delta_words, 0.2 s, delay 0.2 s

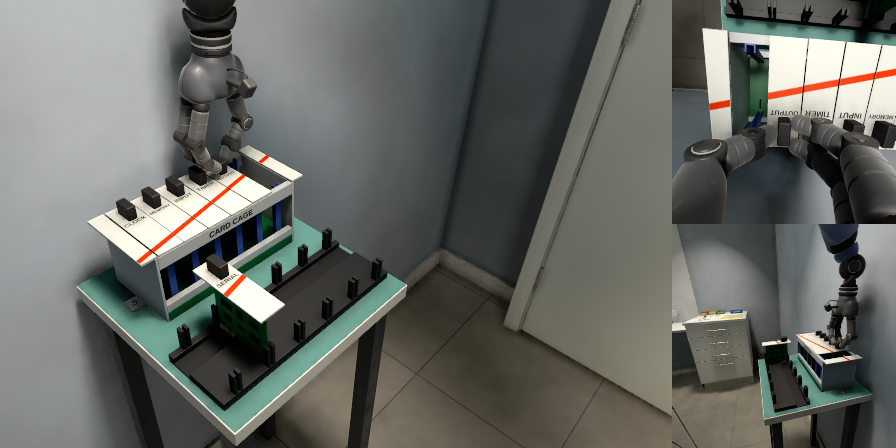R -176 505 813, -3 100 -5, -66 -6 -75, 13, tips 0 -19 176, 15 17 178, -15 17 178. Camera 652, 3 62 79, 100 -4 0

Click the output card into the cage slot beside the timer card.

R right 1 up 4 tipaway 0 open 7t500497500i500504500m500504500
